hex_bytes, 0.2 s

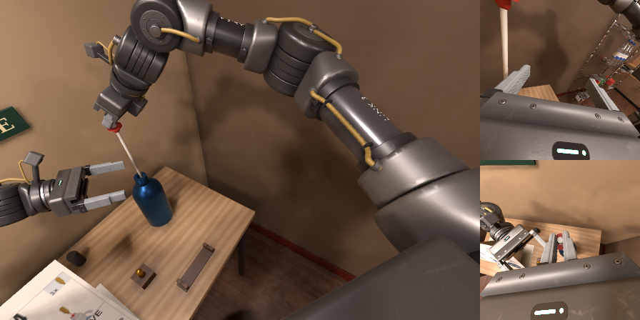R -311 295 425, -65 75 12, 18 -1 98, 12. L -287 390 320, 90 12 41, 43 -16 -89, 110. Base. Camera 741, 0 71 70, 100 0 0

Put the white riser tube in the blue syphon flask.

6BD80096B800800800FFF800800800800800800000800800800
